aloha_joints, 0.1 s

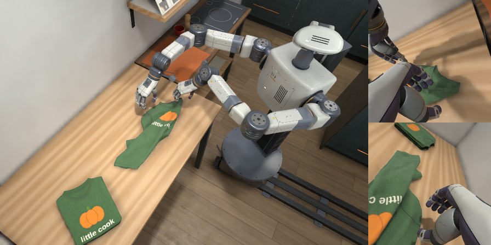R joints 87 51 -79 81 -100 59 -162, 684 -275 903, 0 9 -100, 97 25 3, 46, tips 15 16 125, 21 78 125, 4 77 125, -12 78 122, -28 80 109. L joints 93 -10 -88 80 61 -72 62, 498 -245 892, -1 0 -100, -84 54 1, 44, tips 15 -17 124, 21 -76 125, 4 -76 125, -13 -76 122, -27 -79 109. Torso joints 561. Base. Camera 975 471 1917, -32 -46 -83, -87 48 7
[1.620, -0.181, -1.544, 1.392, 1.060, -1.264, 1.080, 0.46, 0.015, -0.017, 0.124, 0.021, -0.076, 0.125, 0.004, -0.076, 0.125, -0.013, -0.076, 0.122, -0.027, -0.079, 0.109, 1.513, 0.883, -1.387, 1.413, -1.738, 1.034, -2.825, 0.48, 0.015, 0.016, 0.125, 0.021, 0.078, 0.125, 0.004, 0.077, 0.125, -0.012, 0.078, 0.122, -0.028, 0.080, 0.109, 0.561, 0.000, 0.000, 0.000]

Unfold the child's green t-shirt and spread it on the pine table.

[1.594, -0.237, -1.569, 1.333, 1.032, -1.239, 1.091, 0.46, 0.015, -0.017, 0.124, 0.021, -0.076, 0.125, 0.004, -0.076, 0.125, -0.013, -0.076, 0.122, -0.027, -0.079, 0.109, 1.499, 0.848, -1.422, 1.382, -1.782, 1.012, -2.841, 0.48, 0.015, 0.016, 0.125, 0.021, 0.078, 0.125, 0.004, 0.077, 0.125, -0.012, 0.078, 0.122, -0.028, 0.080, 0.109, 0.563, 0.000, 0.000, 0.000]
